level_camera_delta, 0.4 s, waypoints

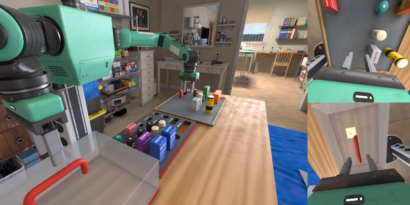R -203 198 226, 1 100 0, -85 0 53, 46. L 212 300 891, 0 100 0, 79 0 -62, 38. Camera 608, 0 39 92, 100 1 0

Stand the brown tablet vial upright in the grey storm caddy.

R500500500 L571506633501505500499
